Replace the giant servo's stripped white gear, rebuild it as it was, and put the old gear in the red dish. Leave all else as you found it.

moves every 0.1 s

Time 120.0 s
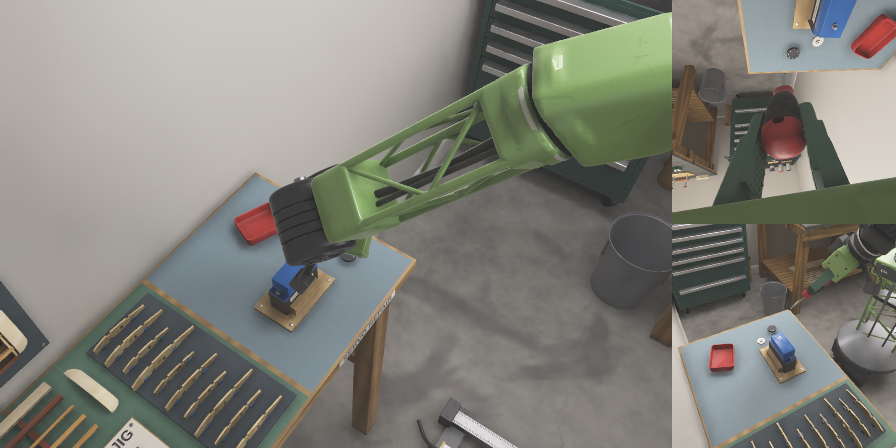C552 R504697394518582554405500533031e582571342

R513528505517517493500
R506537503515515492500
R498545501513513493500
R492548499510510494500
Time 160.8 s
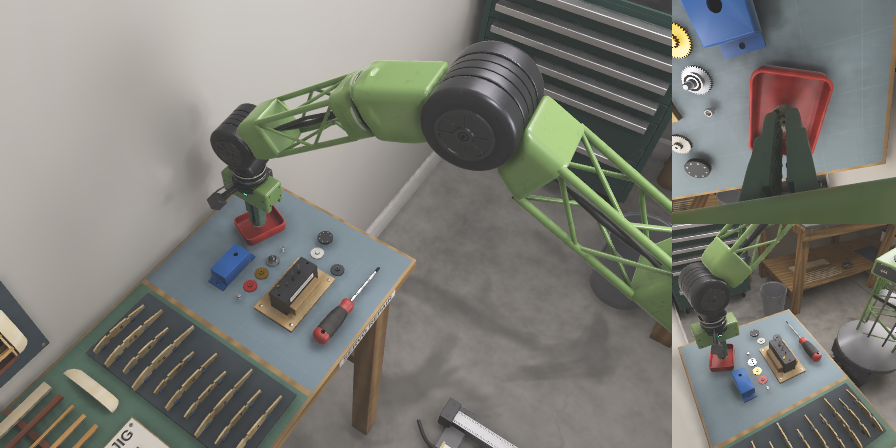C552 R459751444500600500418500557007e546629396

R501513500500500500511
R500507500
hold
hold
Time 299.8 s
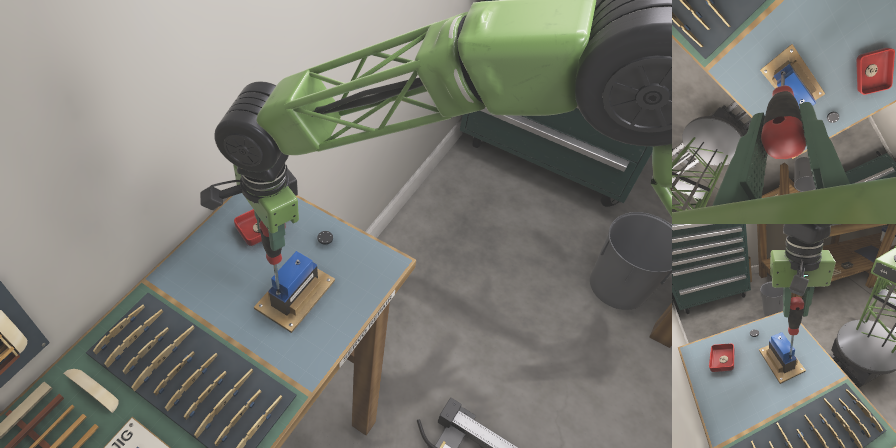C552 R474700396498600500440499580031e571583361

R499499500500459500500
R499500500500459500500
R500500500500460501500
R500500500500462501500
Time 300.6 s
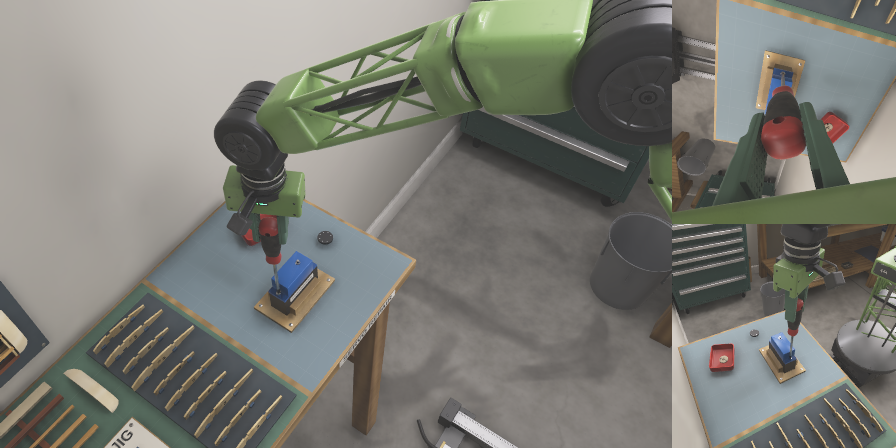C552 R474701396498600499402498518031e571583361

R500502500500539500500
R500502500500541500500
R501502500500542500500
R501502500500542500500
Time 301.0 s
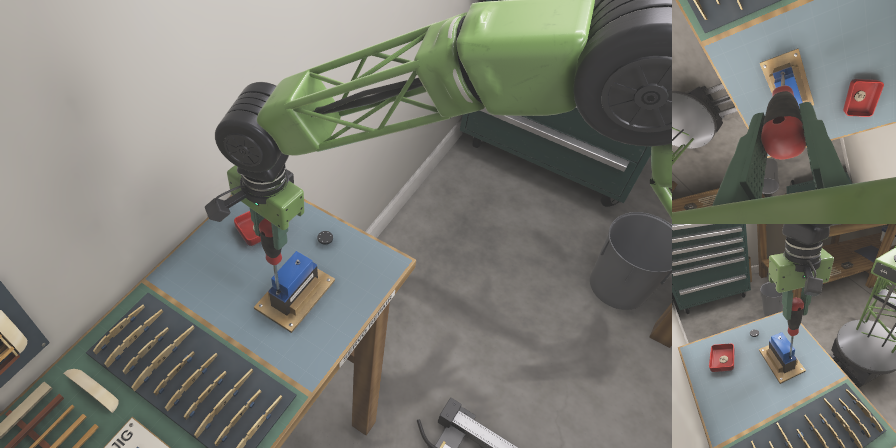C552 R474701396498600500428499570031e571583361

R501502499500541500500
R500502499500541500500
R500502500500542500500
R500502500499542500500
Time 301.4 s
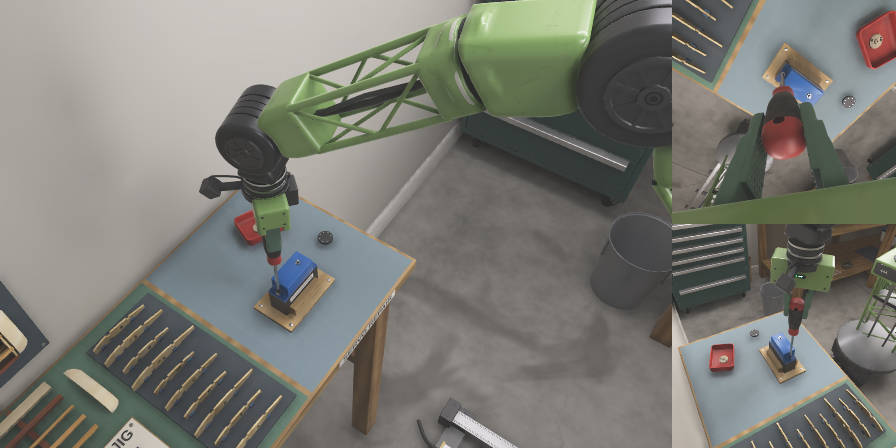C552 R474701396498600501482498598031e571583360

R500502500499542500500
R500502499500541500500
R500502499500541500500
R500502500500542500500
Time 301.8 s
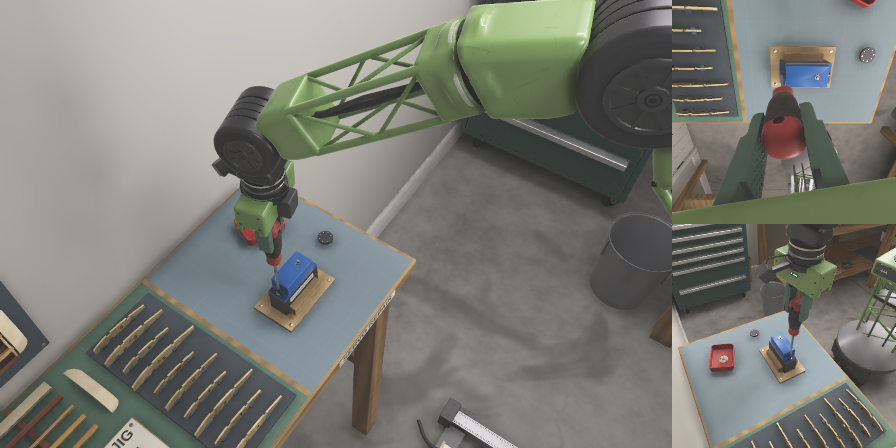C552 R474701395499600502541498591031e571583360

R499502500499542500500
R500502500500541500500
R500502500500541500500
R500502500500542500500
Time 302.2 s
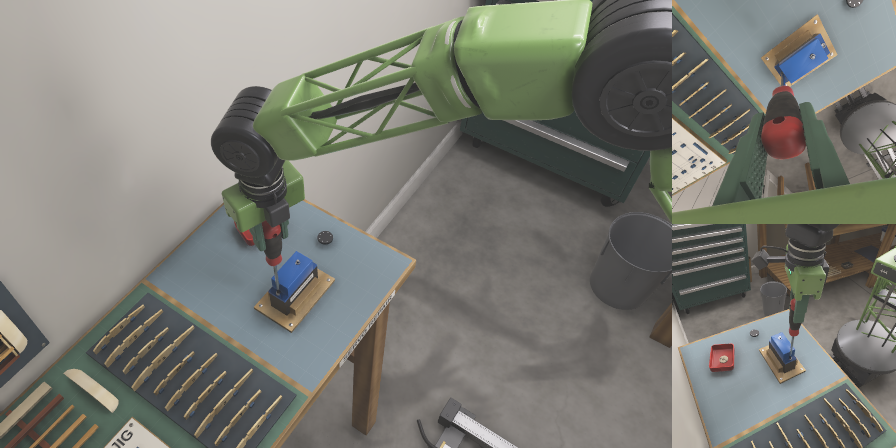C552 R474701395500600502582499557031e570584360

R499502500499542500500
R499502500500541500500
R499502500500541500500
R500502500500542500500
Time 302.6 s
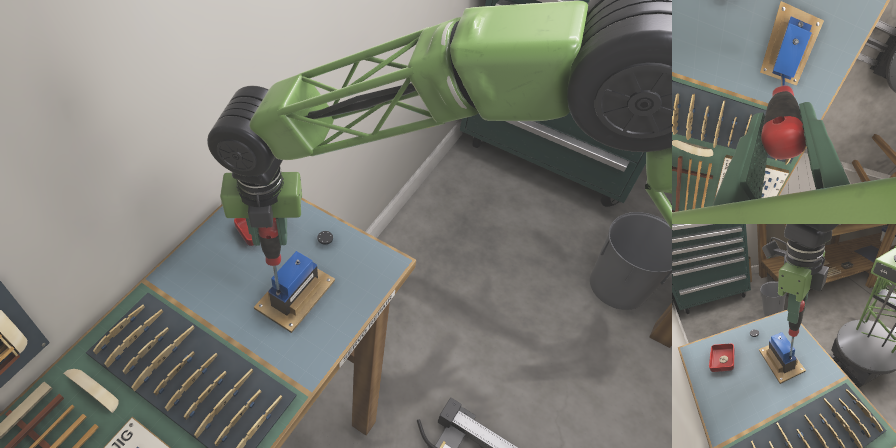C552 R473701395502600501600499492031e569584360

R500502500499542500500
R499502500499542500500
R499502500500541500500
R499502500500541500500
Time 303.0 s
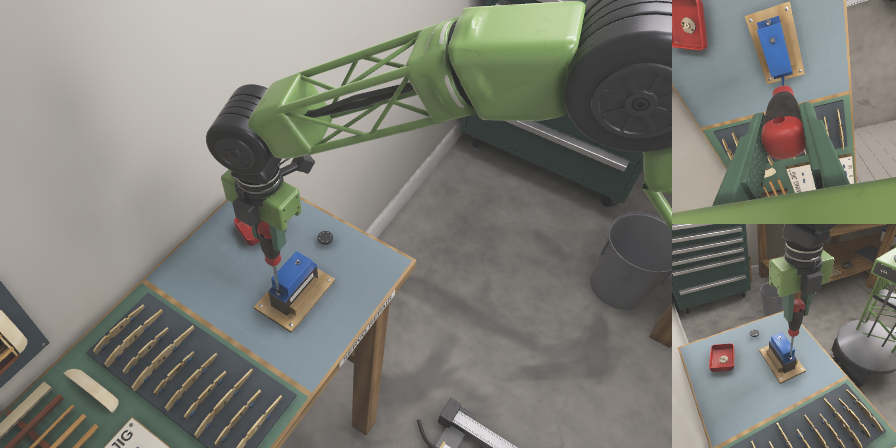C552 R473701395502600500577499436031e569585361

R500502501499542500500
R500502501499543500500
R500502501500543500500
R500502500500542500500
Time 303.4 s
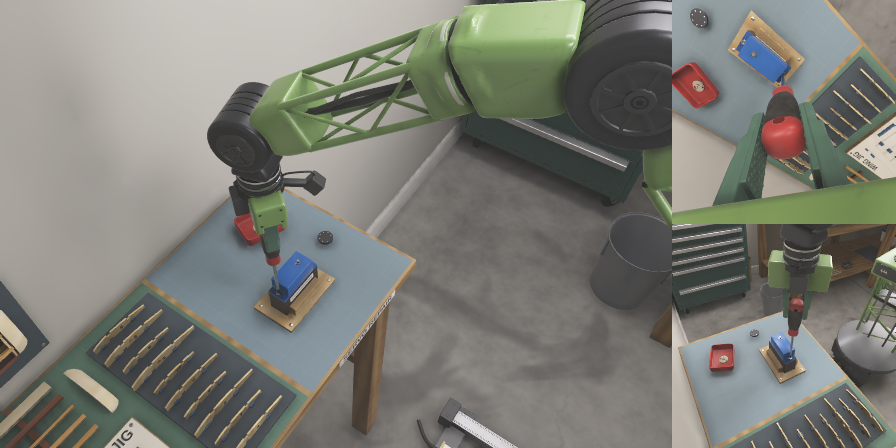C552 R473701396501600499532498405031e569585361

R500502501500541500500
R500502500500528500500
R499502500500512500500
hold
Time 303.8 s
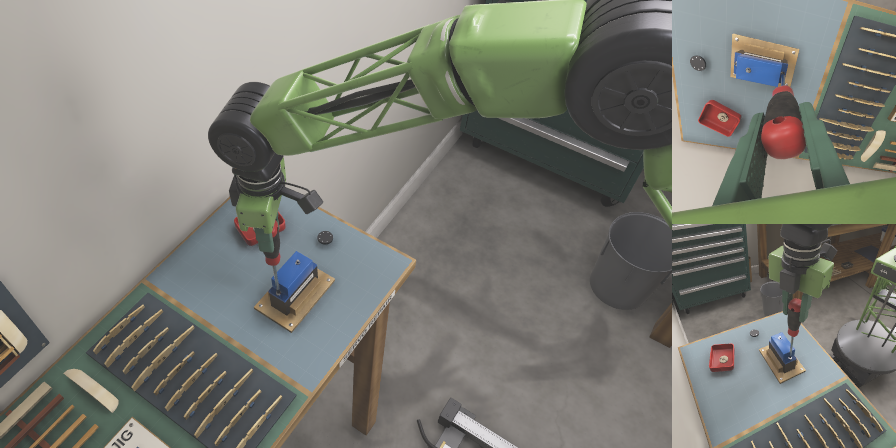C552 R473701396501600499485499401031e569585361

hold
R500500500
R500498500500498500500
R500498500500483500500
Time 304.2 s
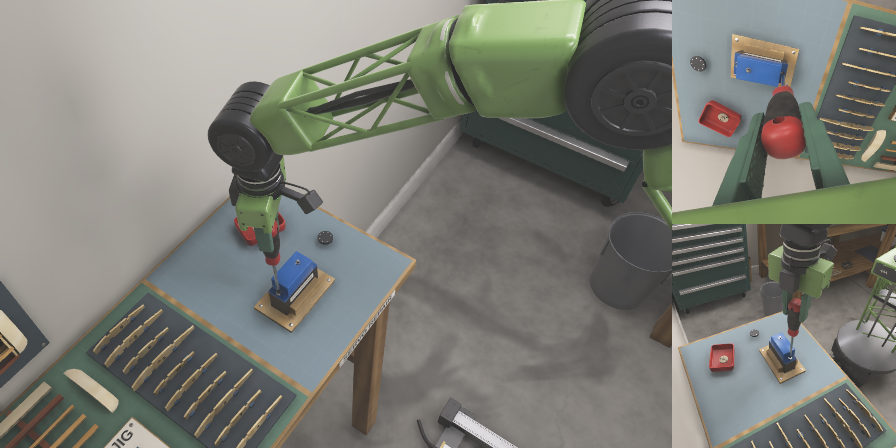C552 R473701396501600498486499401031e569585361

R500498500500468500500
R500499499500461500500
R500500499500459500500
R501500500500458500500
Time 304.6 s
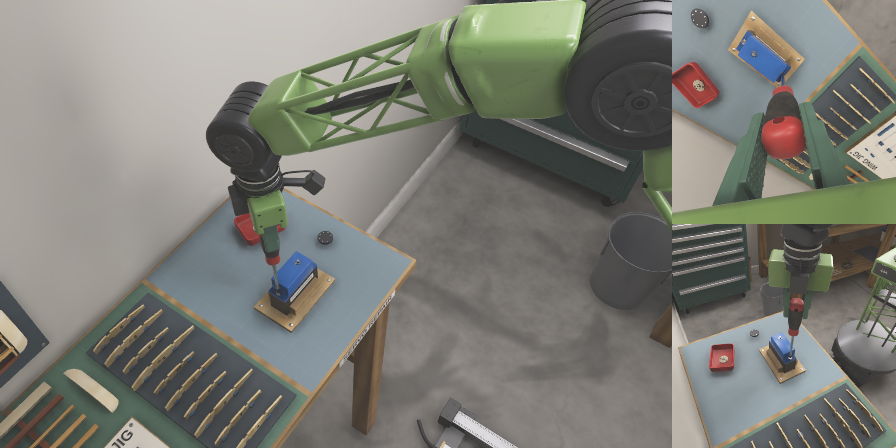C552 R473700395502600499540499408031e569585361

R501500500500459500500
R500499500500460500500
R500500499500460500500
R501500500500459500500
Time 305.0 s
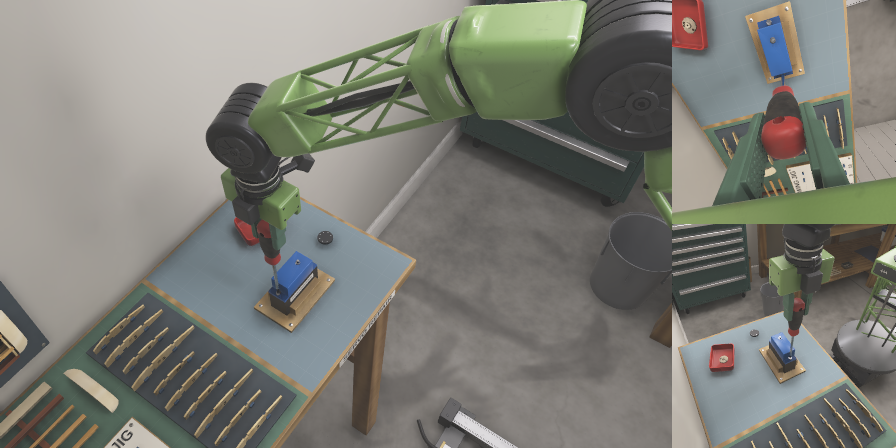C552 R473701395502600500585499448031e569584361

R501500500500459500500
R501499500500460500500
R500500500500460500500
R500500500500460500500
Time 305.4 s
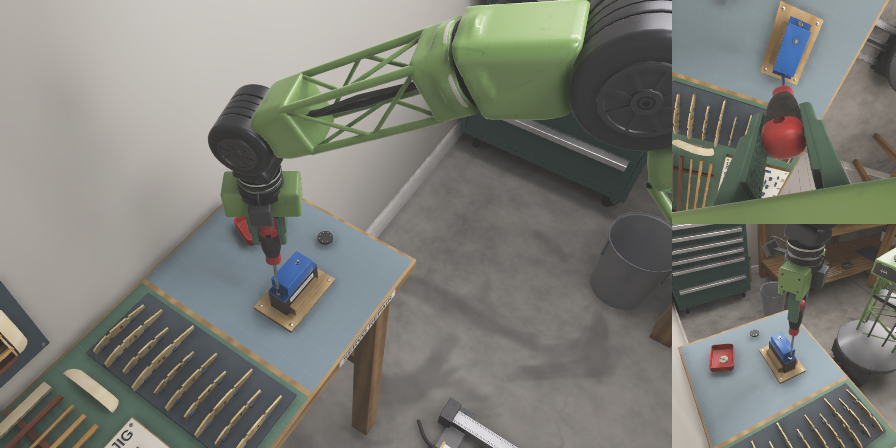C552 R474700395501600501600499507031e570584360

R501500501500460500500
R501499501500459500500
R501500501500459500500
R500501500500460500500
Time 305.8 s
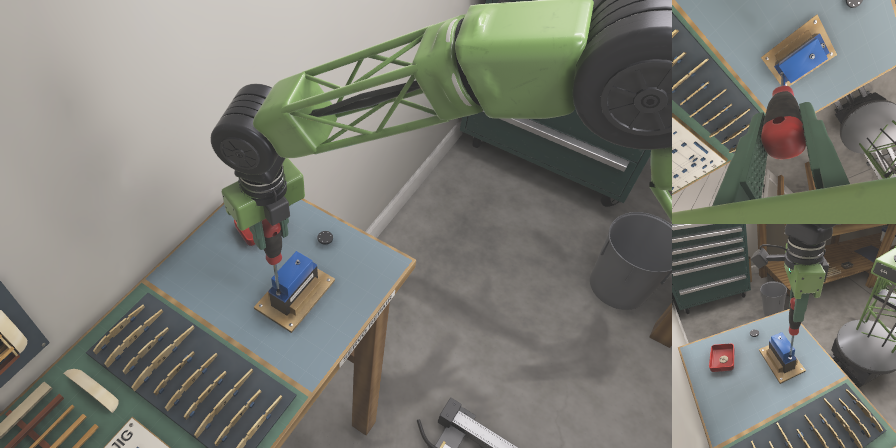C552 R474700395500600502577499563031e570583360

R500500500500460500500
R500499500500460500500
R500500501500460500500
R500500501500459500500
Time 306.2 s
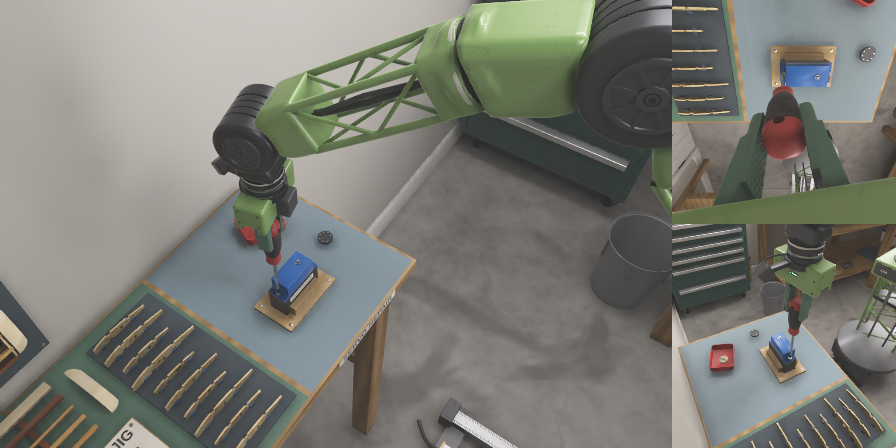C552 R474700396499600501527499596031e571583360

R500500501500459500500
R500500500500460500500
R500500500500460500500
R500500500500460500500
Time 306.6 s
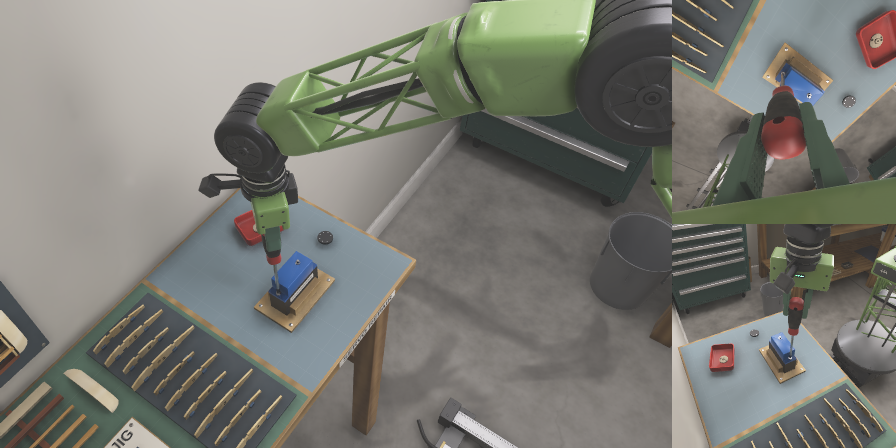C552 R474701396498600501474499597031e571583361

R500500500500460500500
R500500500500459500500
R499499500500459500500
R499499501500460500500
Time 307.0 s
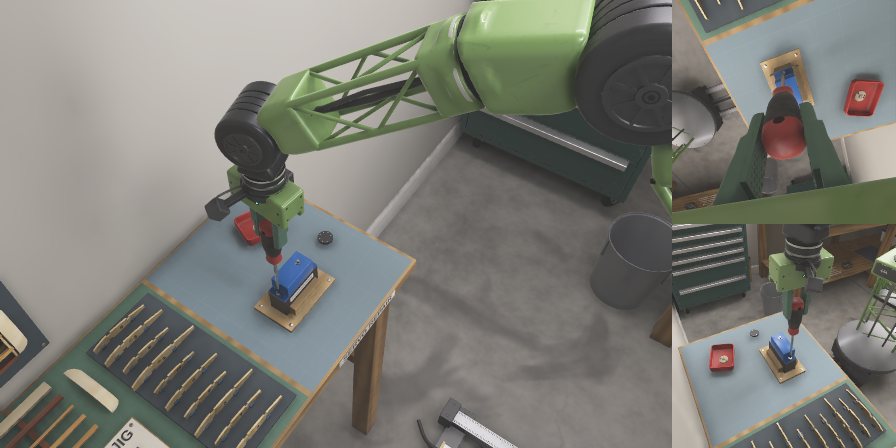C552 R474700396498600499418499558031e571583361

R499500501500460500500
R500500500500462501500
R500502499500475501500
R500503500500492500500
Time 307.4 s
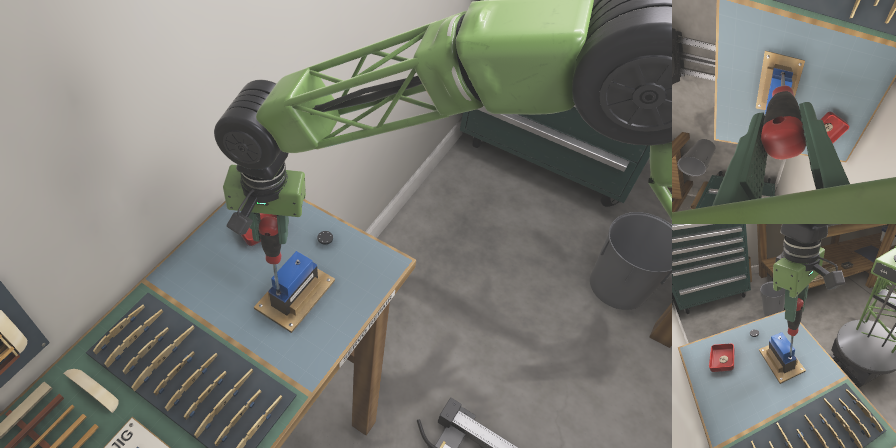C552 R474701396498600499401498510031e571583361

R500504500500514500500
R500502500500531500500
R500502500500539500500
R500502500500541500500
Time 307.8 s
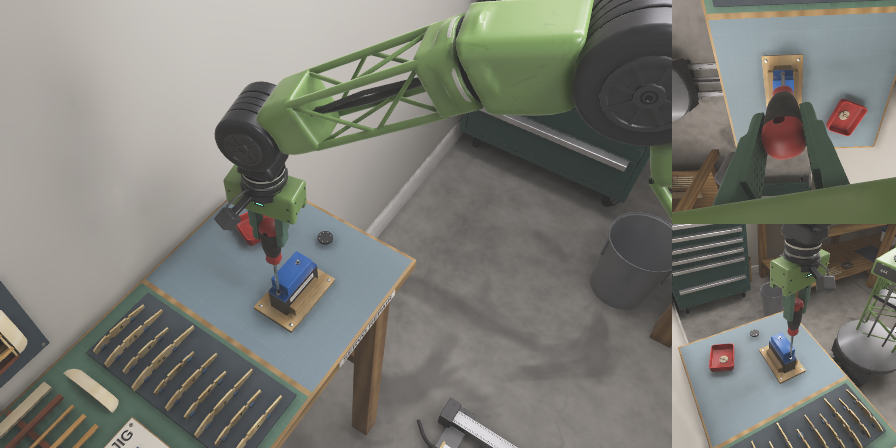C552 R474701396498600499411499545031e571583361

R501502500500541500500
R500502500500541500500
R500502499500542500500
R500502499500542500500
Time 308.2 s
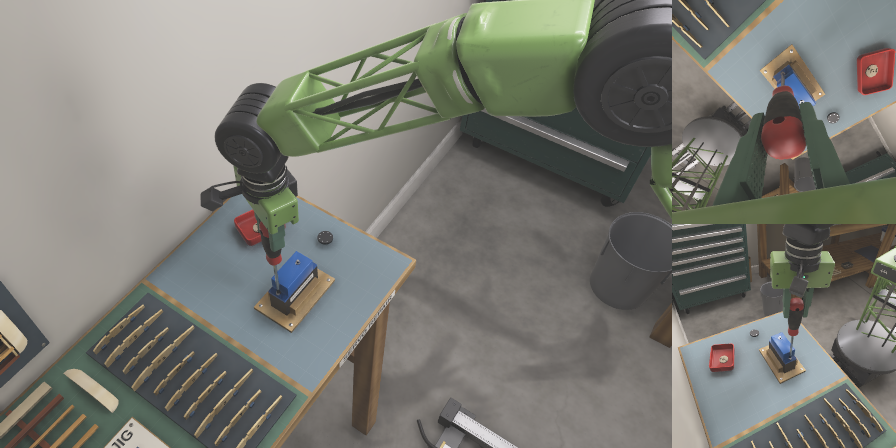C552 R474701396498600501453499588031e571583361

R500502500500541500500
R500502500500541500500
R501502500500541500500
R500502500500541500500
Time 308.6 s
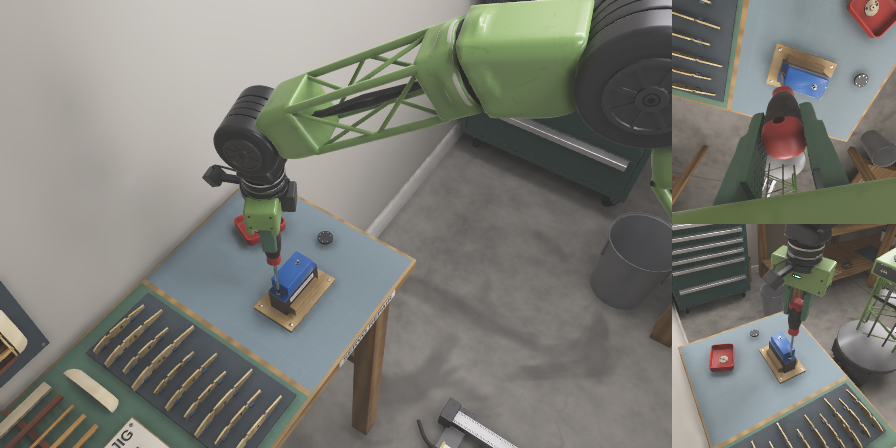C552 R474701396499600502512499599031e571583360

R500502500500541500500
R500502499500542500500
R500502500500542500500
R500502500500541500500
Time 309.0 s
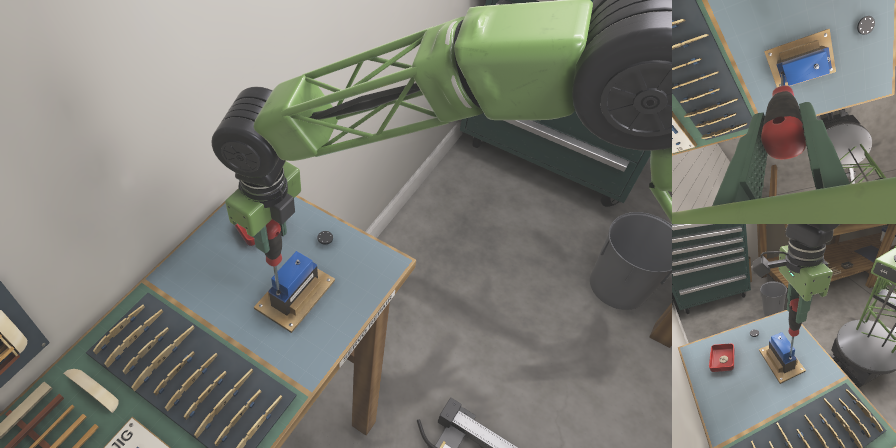C552 R474701395500600502567498574031e570584360

R500502500500541500500
R500502500500541500500
R499502500499541500500
R500502500500542500500
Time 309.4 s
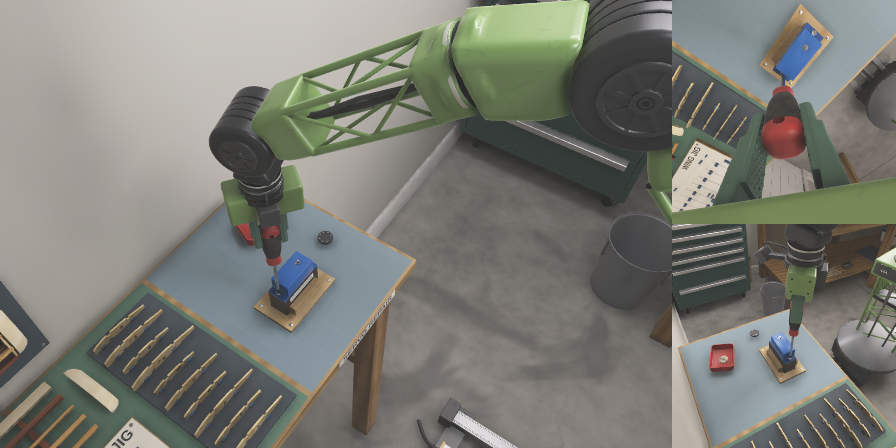C552 R474701395501600501597499522031e569584360

R500502500500542500500
R499502500500541500500
R499502501499541500500
R499502500500541500500
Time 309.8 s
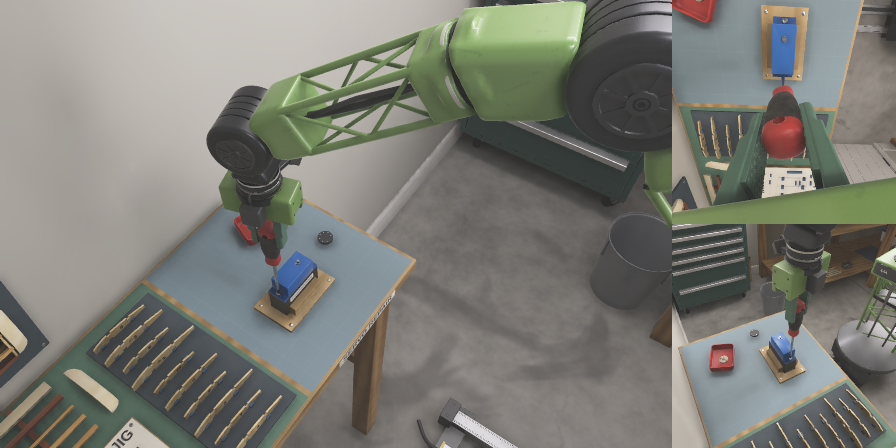C552 R473701395502600501592498462031e569585361

R500502500500541500500
R500502500500541500500
R500502501499542500500
R500502501499543500500
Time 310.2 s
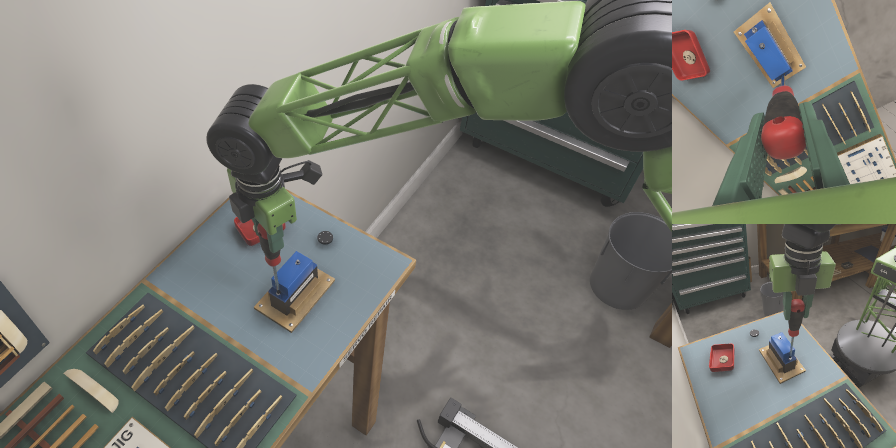C552 R473701395502600499554499416031e569585361

R500502501500543500500
R500502500500542500500
R499502501500540500500
R499502501499527500500
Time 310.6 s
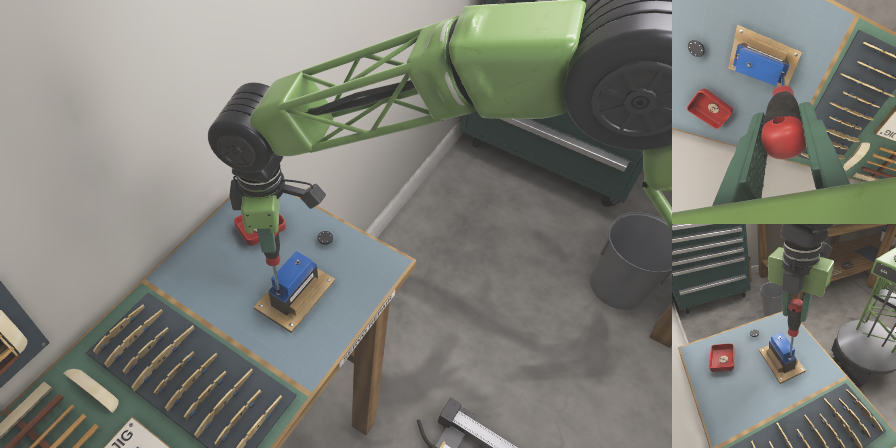C552 R473701396501600499495499400031e569585361

R500502500500512500500
R500502500500503500500
hold
hold
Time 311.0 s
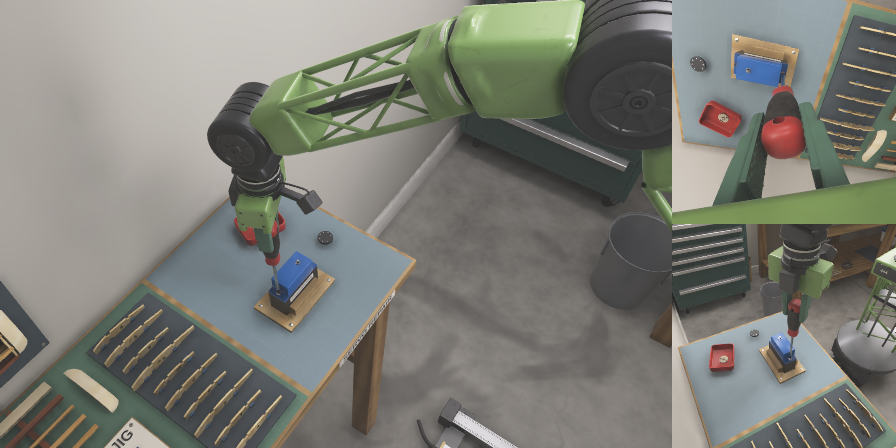C552 R473701396501600498485498401031e569585362

R500501500
R500499500500499500500
R500498500500487500500
R500498499500471500500
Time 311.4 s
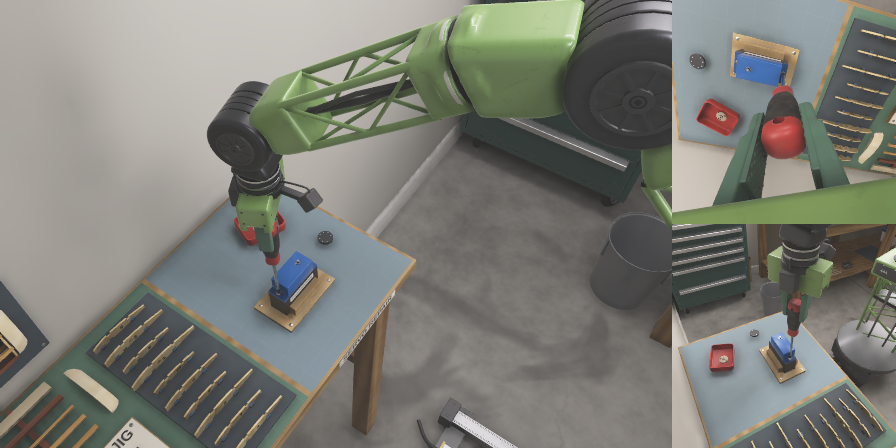C552 R473701396501600498493498400031e569585362

R500499499500461500500
R501500499500459500500
R501499500500459500500
R501499500500459500500
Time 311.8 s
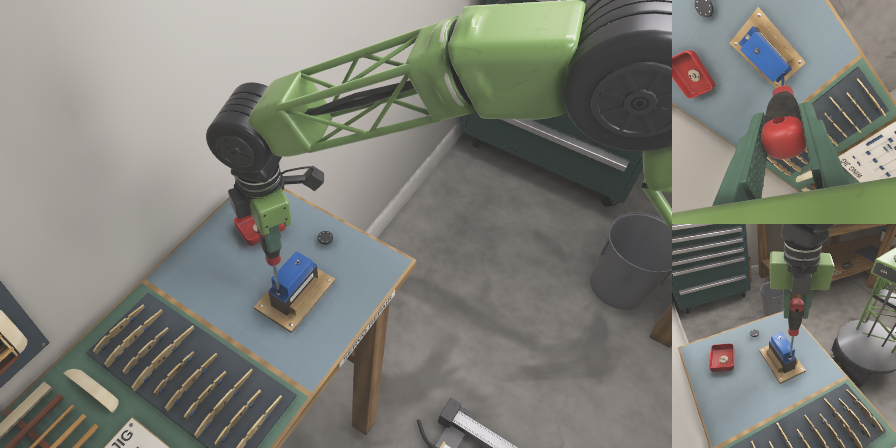C552 R473701395502600499551499414031e569585361

R500500500500459500500
R500500500500459500500
R501500500500460500500
R501500500500460500500
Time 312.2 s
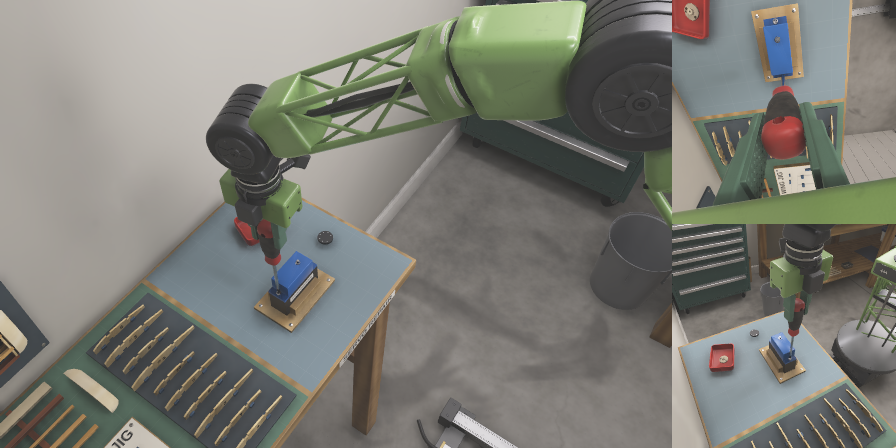C552 R473701395502600501591499459031e569584360

R501499500500459500500
R500500500500459500500
R500500500500460500500
R500500500500460500500
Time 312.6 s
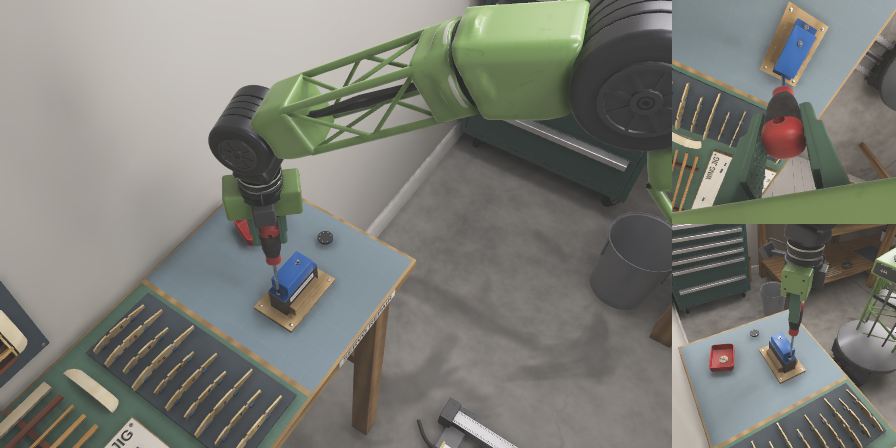C552 R474701395501600501598499519031e570584360

R501499500500460500500
R501500501500460500500
R501500501500460500500
R500500501500460500500
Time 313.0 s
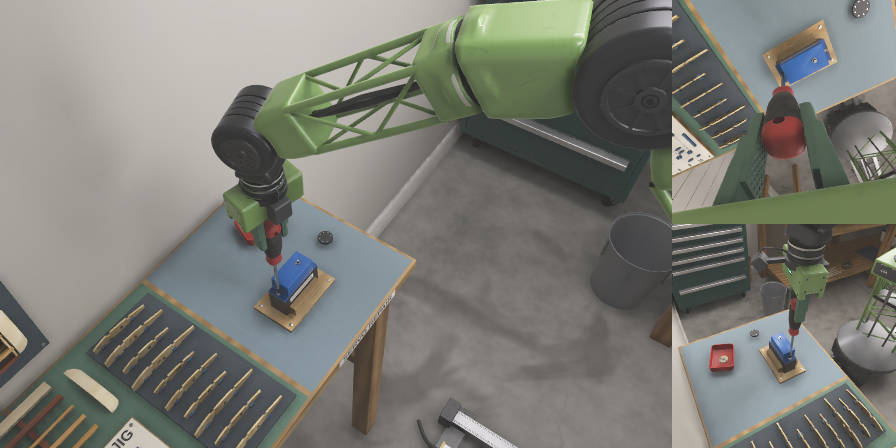C552 R474701396500600502569499572031e570583360

R500500500500459500500
R500500500500459500500
R500500501500460500500
R500500501500460500500
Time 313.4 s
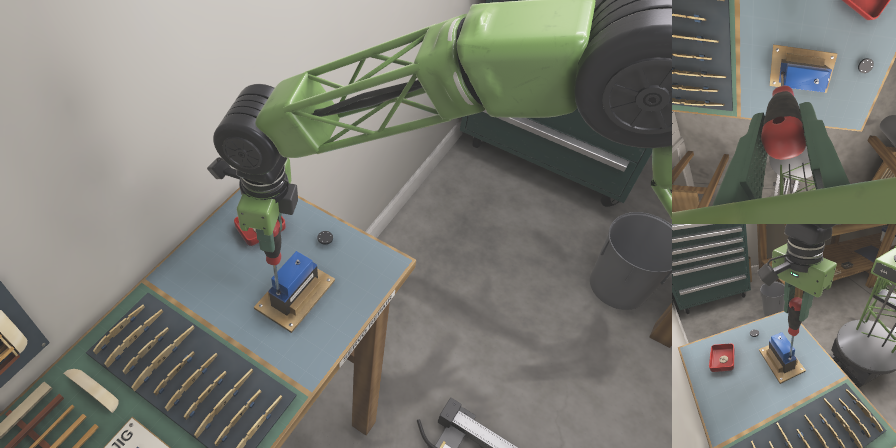C552 R474701396499600501515499599031e571583360

R500500500500460500500
R500500500500460500500
R500500500500459500500
R500500500500459500500
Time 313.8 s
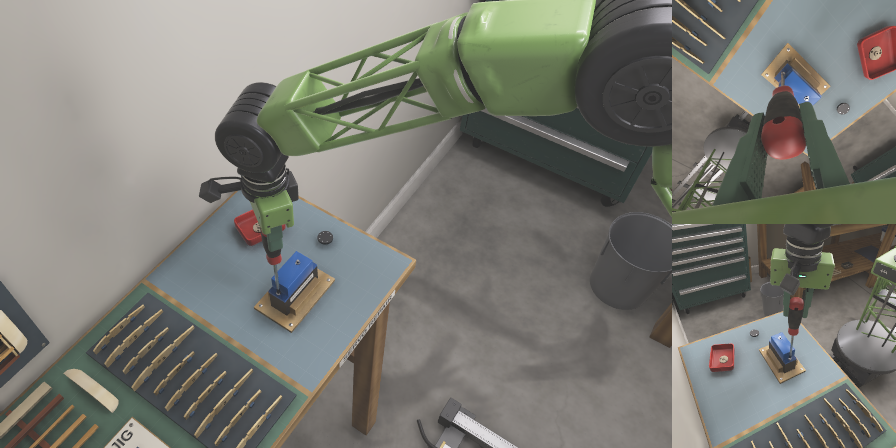C552 R474701396498600500455499589031e571583361

R500499500500460500500
R499499501500460500500
R499500501500460500500
R500500500500460500500
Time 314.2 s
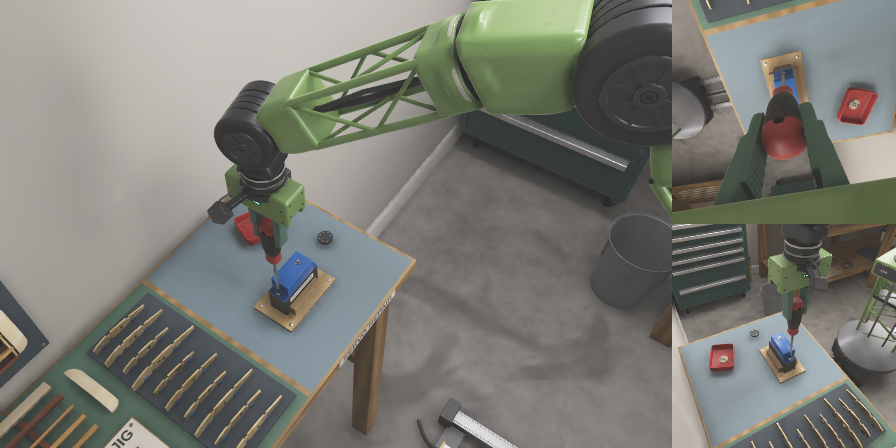C552 R473701396498600499412499548031e571583361

R500500500500460501500
R499502500500471501500
R499504500
R500503499500510500500
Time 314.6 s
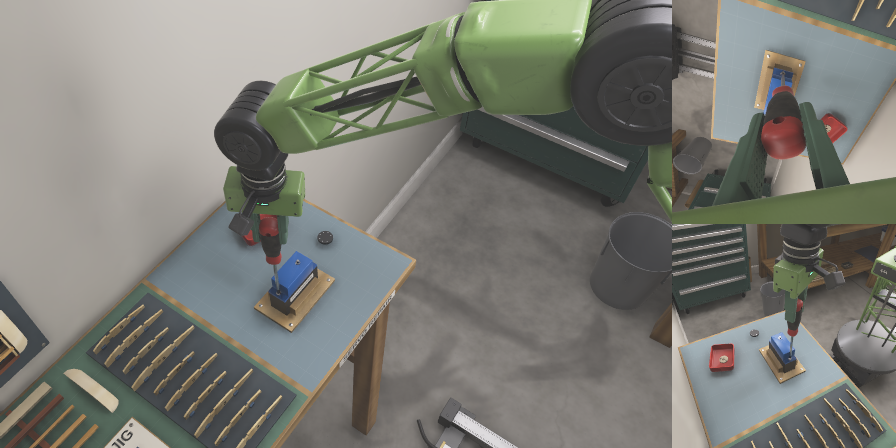C552 R473701396498600498400499509031e570584362

R500502500500529500500
R500502500500538500500
R500502500500541500500
R501502499500542500500
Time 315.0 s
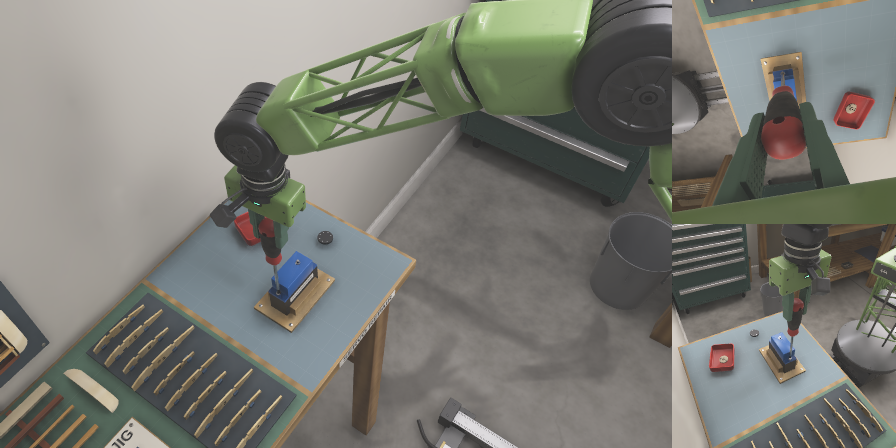C552 R474701396498600499413499549031e571583361

R501502500500541500500
R500502500500541500500
R500502500500542500500
R500502499500542500500
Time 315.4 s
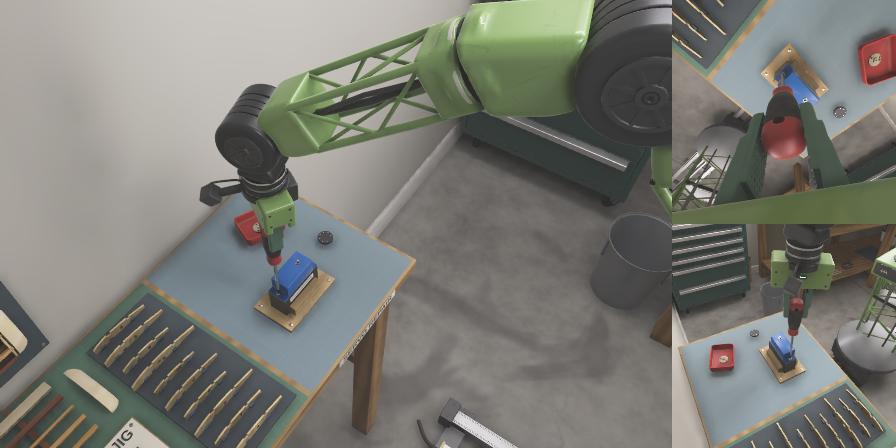C552 R474701396498600501464499593031e571583361

R500502499500542500500
R500502500500541500500
R500502500500541500500
R500502500500542500500
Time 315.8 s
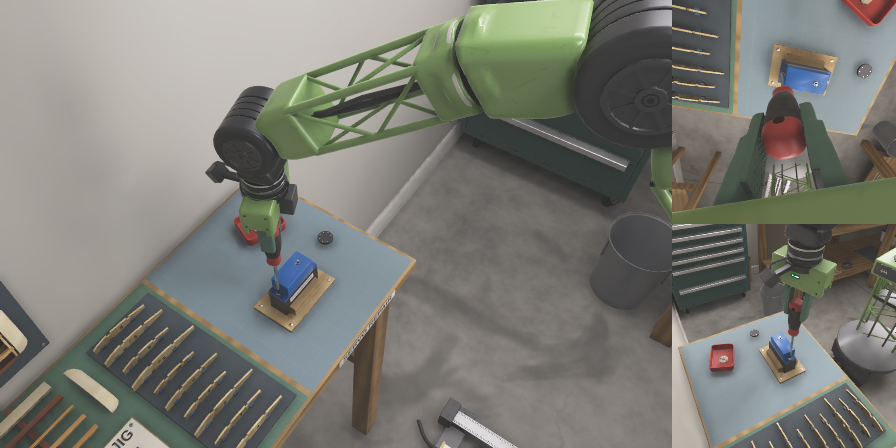C552 R474701396499600502524499597031e570583360

R500502500500542500500
R500502500500541500500
R500502500500541500500
R500502500500542500500
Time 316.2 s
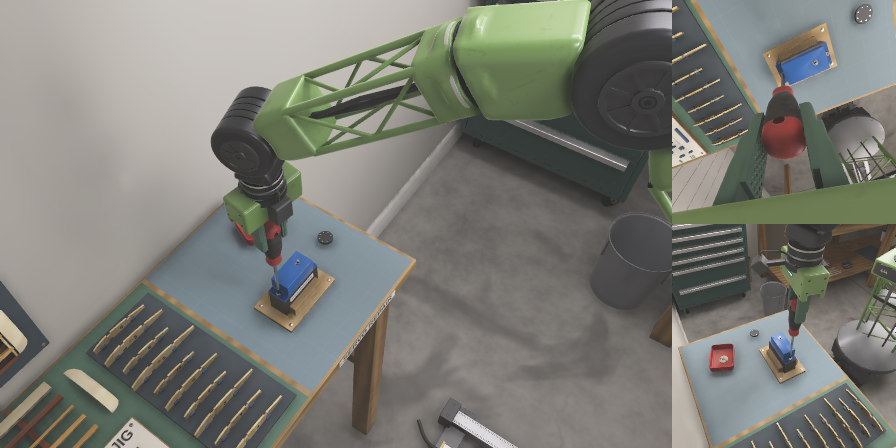C552 R474701395500600502575498566031e570584360

R500502500500542500500
R500502500500542500500
R500502500500542500500
R500502500500541500500
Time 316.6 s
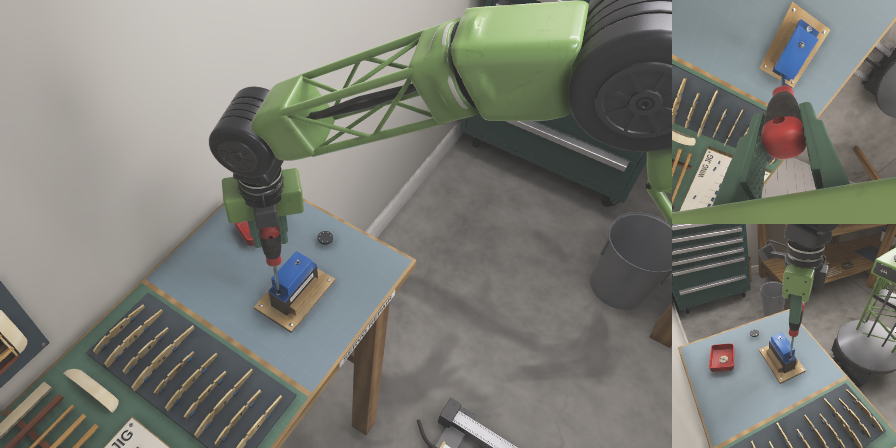C552 R474701395501600501600499510031e569584360

R499502500500541500500
R499502500500542500500
R499502500500542500500
R500502501499542500500
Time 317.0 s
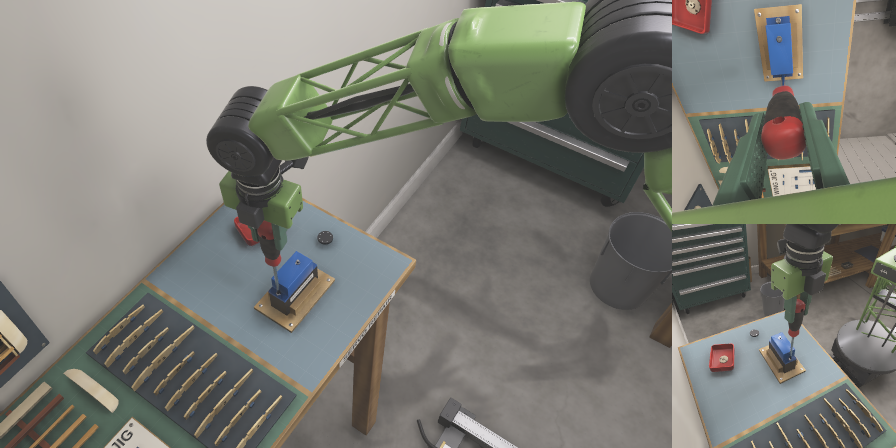C552 R473701395502600501587499451031e569585360

R500502501499541500500
R500502501500542500500
R499502500500543500500
R499502500500543500500
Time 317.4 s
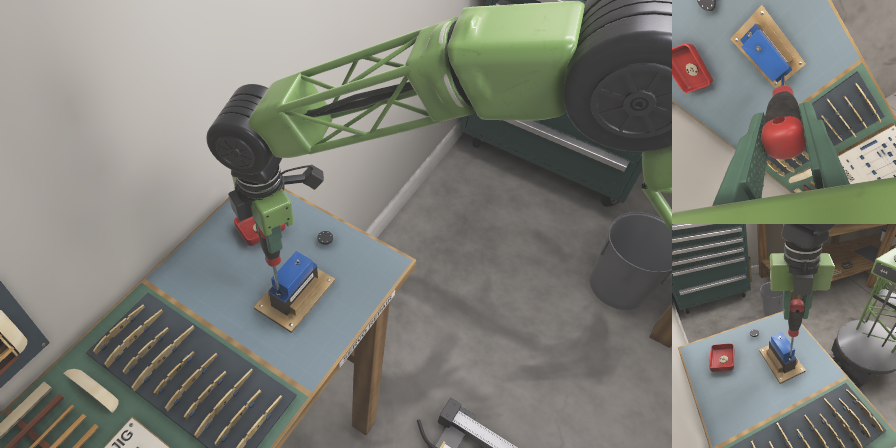C552 R473701395502600499542499409031e569585361

R500502501500542500500
R500502501500542500500
R500502501500531500500
R500502500500514500500
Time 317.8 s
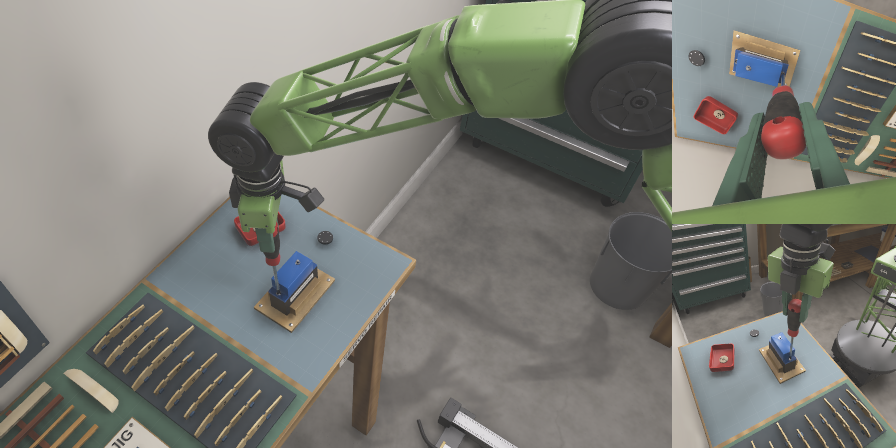C552 R473701396501600498488498401031e569585361

R500502500500504500500
hold
hold
R500501500
R500499500
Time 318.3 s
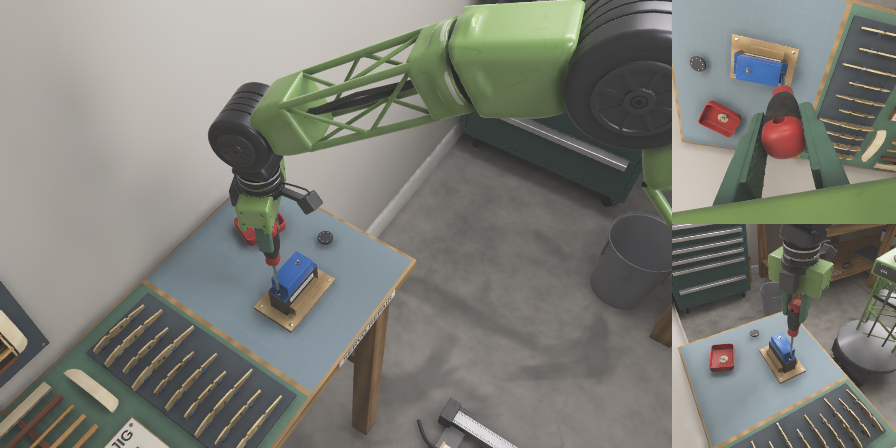C552 R473701396501600498485498401031e569585361

R500498500500490500500
R500498500500474500500
R500499499500463500500
R500500499500459500500
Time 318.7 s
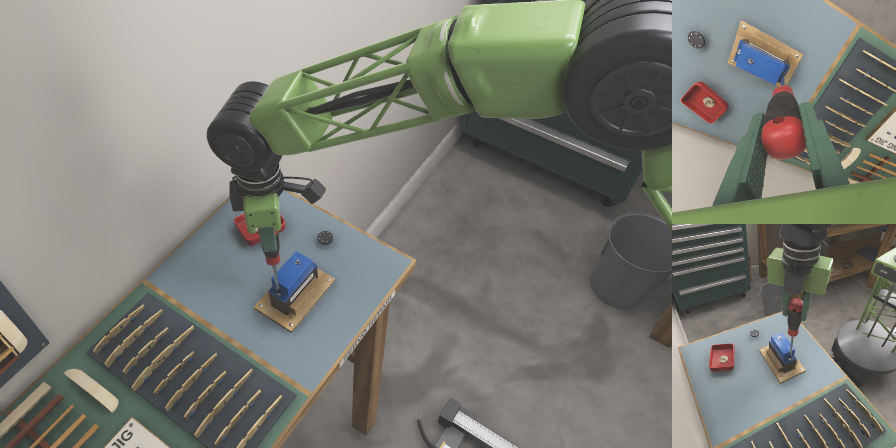C552 R473701395501600499519498402031e569585361

R501499499500458500500
R501499500500459500500
R500500500500460500500
R500500500500460500500
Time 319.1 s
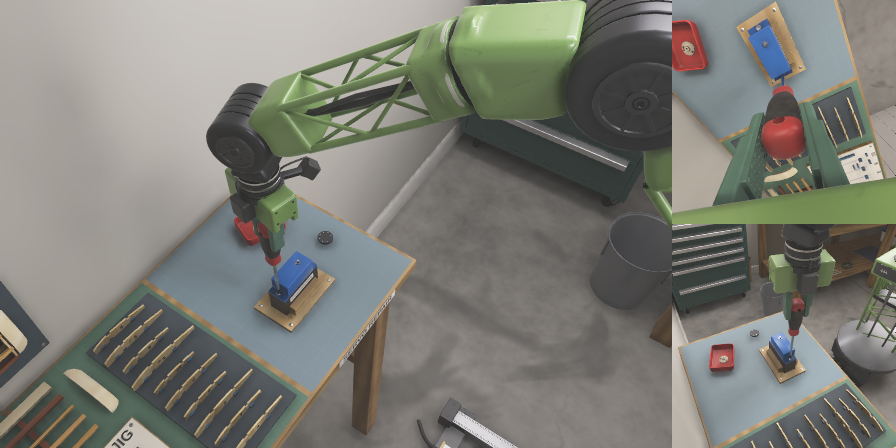C552 R473701395502600500572499431031e569585361

R501500500500459500500
R501499500500459500500
R500500500500460500500
R500500500500460500500
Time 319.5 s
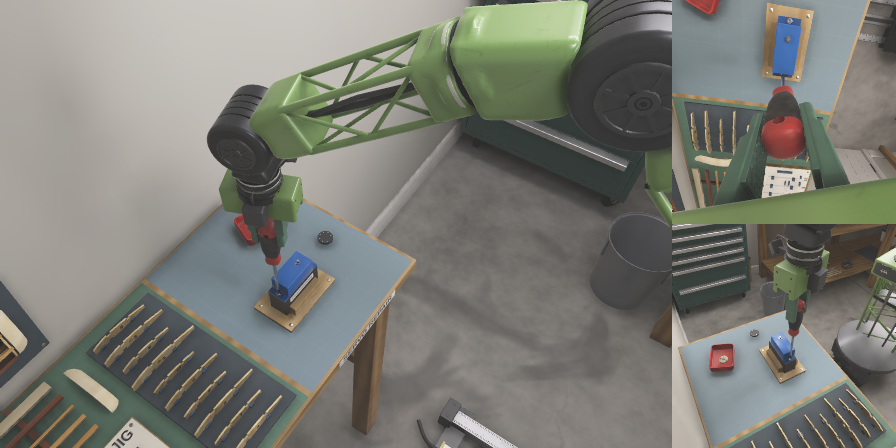C552 R473701395501600501599499486031e569584360

R501500500500460500500
R501499500500460500500
R501500501500459500500
R501500501500459500500
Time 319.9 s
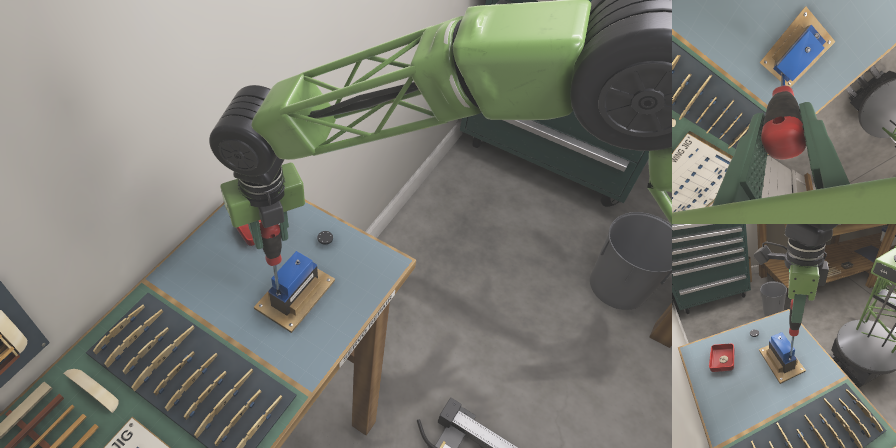C552 R474701395501600502589499545031e570584360

R500500501500460500500
R500500500500460500500
R500500500500460500500
R500500501500460500500
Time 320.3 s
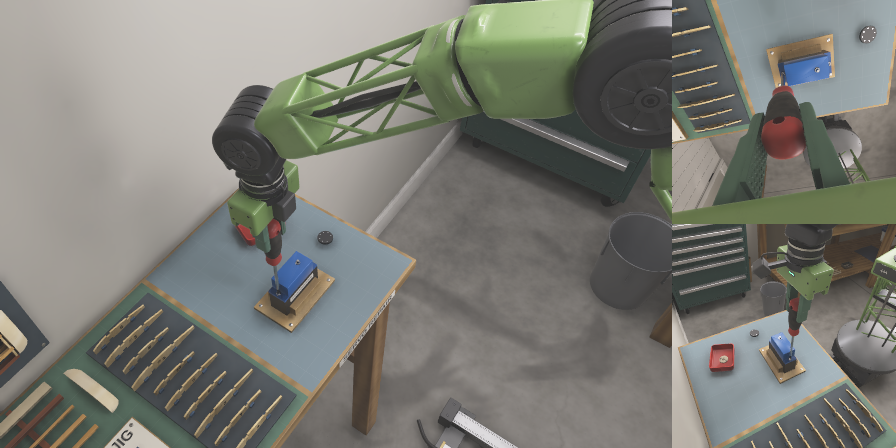C552 R474701395499600502547499588031e570583360

R500500501500459500500
R500500500500459500500
R500500500500460500500
R500500501500460500500
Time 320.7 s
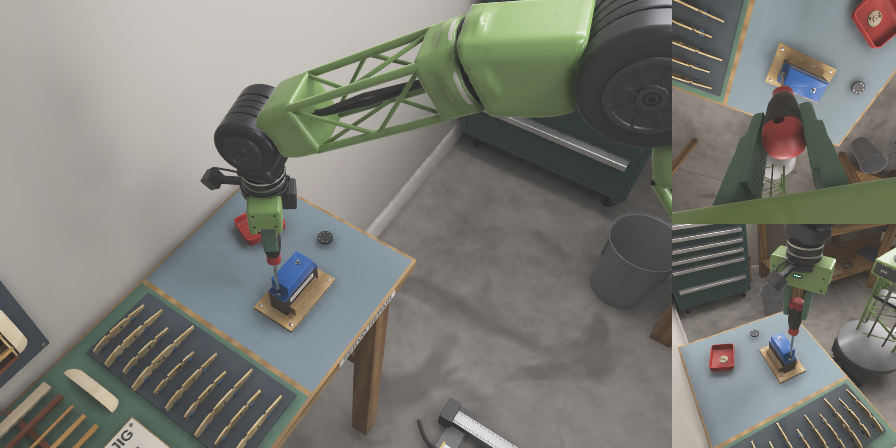C552 R474701396499600501495499600031e571583361

R500500501500460500500
R500499500500460500500
R500499500500460500500
R499500500500459500500
